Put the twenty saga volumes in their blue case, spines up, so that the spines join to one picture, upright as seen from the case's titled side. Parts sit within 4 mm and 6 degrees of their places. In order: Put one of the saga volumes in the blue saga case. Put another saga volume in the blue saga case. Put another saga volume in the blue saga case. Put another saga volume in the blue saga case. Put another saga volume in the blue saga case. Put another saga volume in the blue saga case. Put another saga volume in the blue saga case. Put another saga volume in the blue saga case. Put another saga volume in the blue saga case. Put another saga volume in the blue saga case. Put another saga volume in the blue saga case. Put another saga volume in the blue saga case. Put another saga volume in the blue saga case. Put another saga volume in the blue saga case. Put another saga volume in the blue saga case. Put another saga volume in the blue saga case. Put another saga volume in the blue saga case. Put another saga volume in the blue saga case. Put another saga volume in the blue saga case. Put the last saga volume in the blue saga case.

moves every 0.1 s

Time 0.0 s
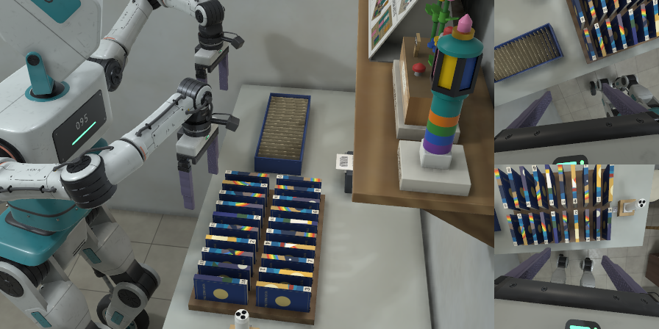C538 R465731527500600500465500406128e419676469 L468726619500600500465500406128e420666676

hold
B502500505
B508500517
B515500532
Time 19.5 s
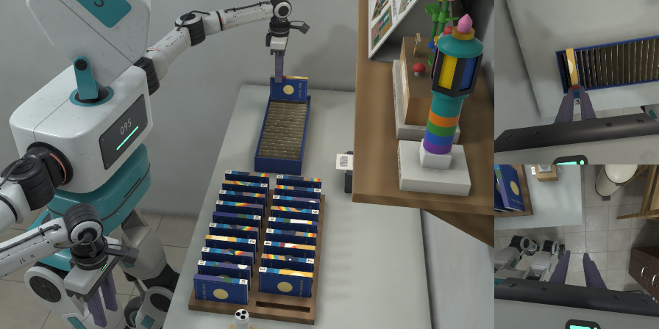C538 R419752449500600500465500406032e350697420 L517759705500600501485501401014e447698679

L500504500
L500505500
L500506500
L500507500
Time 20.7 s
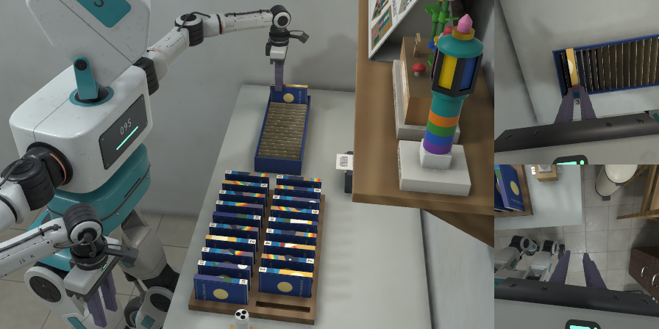C538 R419752449500600500465500406032e350697420 L518768705501600501485501401014e446699679

L501518500
L501513500
L500507500500500500510
L500502500500500500509
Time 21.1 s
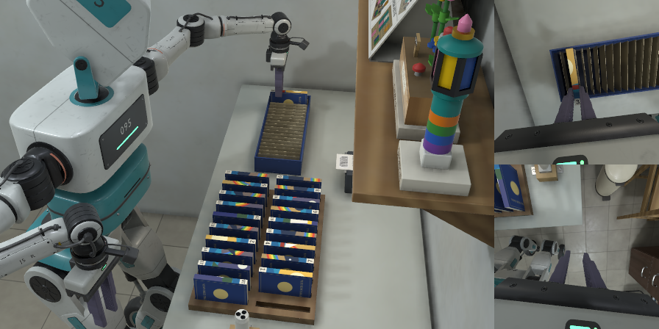C538 R419752449500600500465500406032e350697420 L518773705500600501485501401014e447699679

L500500500
hold
hold
hold
L500498499
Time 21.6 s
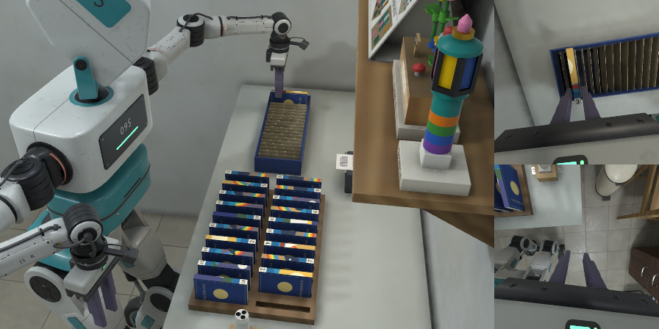C538 R418752449500600500465500406032e350697420 L518773705500600501485501401023e447699679

L500491498500501500500
L501482495500504500509
L502474485500511500500
L503471473500518500500
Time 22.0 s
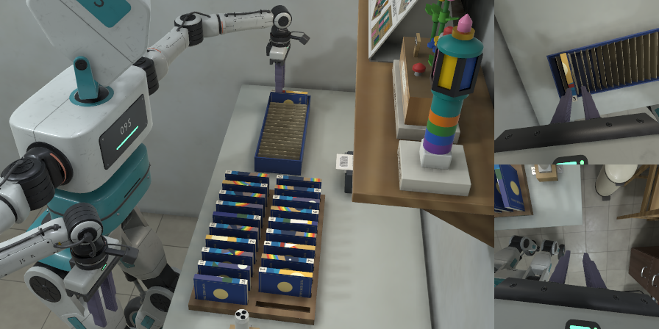C538 R419752449500600500465500406032e350697420 L518764700501600501474501403023e446699679

L505480458500528501500
L507492446500537501500
L508499439500542501500
L508501436500543501500
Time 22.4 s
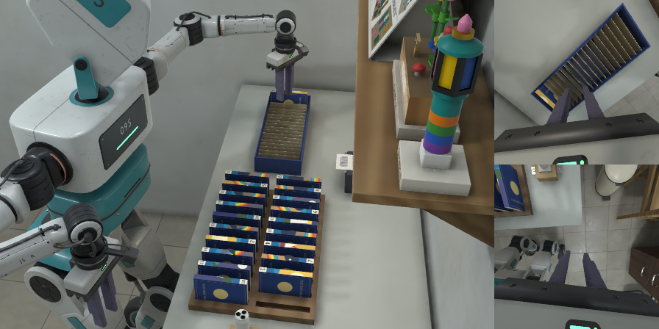C538 R418752449500600500465500406032e350697420 L522761676500600501427501432032e446698679

L508501434499544500500
L508500434499544500500
L508500435499544501500
L508500436500544501500
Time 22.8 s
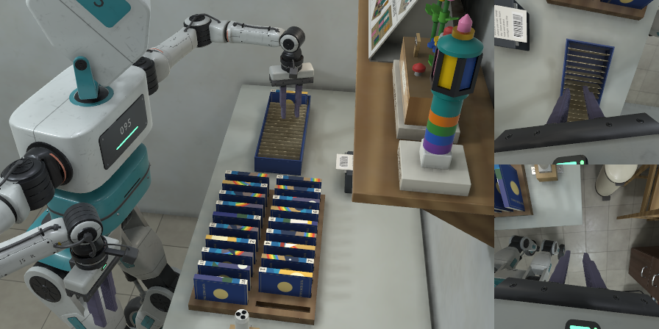C538 R418752449500600500465500406032e350697420 L525761648500600501400500493032e454698676

Re500501500 L509500435499544500500e529495483
L508500435499543500500e531494480
L508499436499543500500e532493476
L508501436500544500500
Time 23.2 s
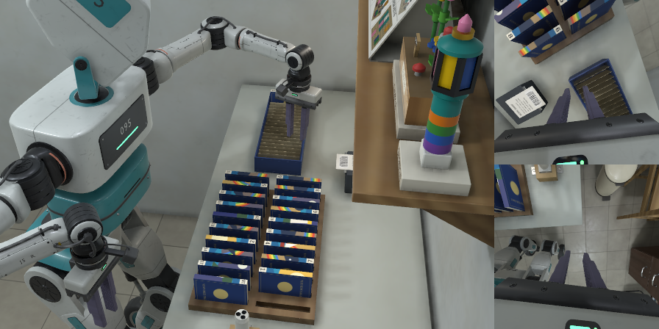C538 R418752449500600500465500406032e350697420 L529761620500600501417499556032e467695667

L509501436500544500500
L508503435499544500500
L508507436499544500500
L509509438499543500500
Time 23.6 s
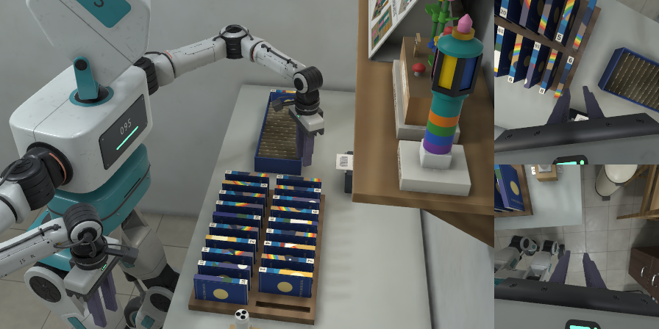C538 R418752449500600500465500406032e350698420 L532763592500600501470499595032e482695651

L508510444499538500500e525501458
L506510453499532499500e518501465
L504508468500523499500e511501475
L503505481500513499500
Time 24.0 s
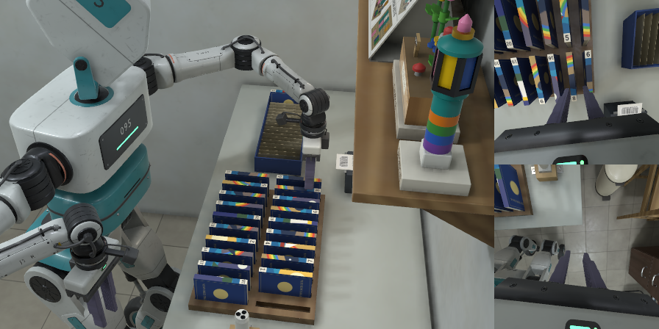C538 R418752449500600500465500406032e350698420 L535767574500600501512499599032e491695635

L502502491499506500500
L500501498499502500500
L500500501
hold
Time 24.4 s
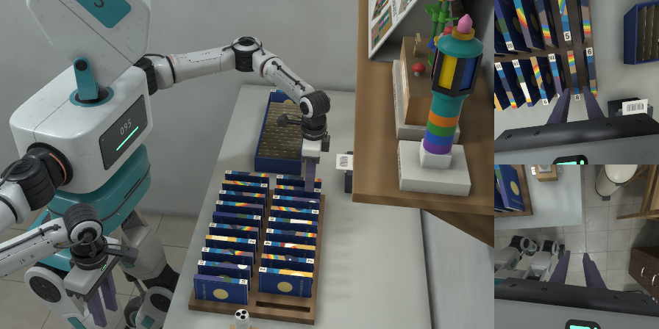C538 R419752449500600500465500406032e350698420 L535767572500600500515500599032e491696634

L500501500
L501506500
L501512499500499500500
L501514499
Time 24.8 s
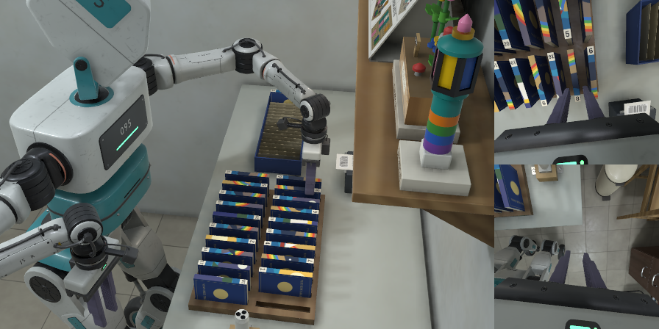C538 R419752449500600500465500406032e350698420 L535770572500600500514500599032e492697633

L500513500
L500509500
L500505500
hold
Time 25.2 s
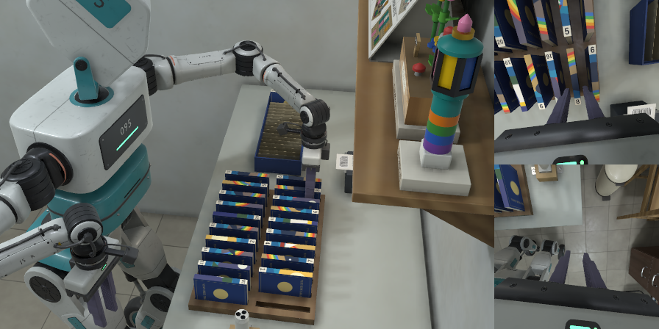C538 R419752449500600500465500406032e350698420 L535774572500600500514500599032e492699633

hold
L500500500500500500468
hold
hold
hold
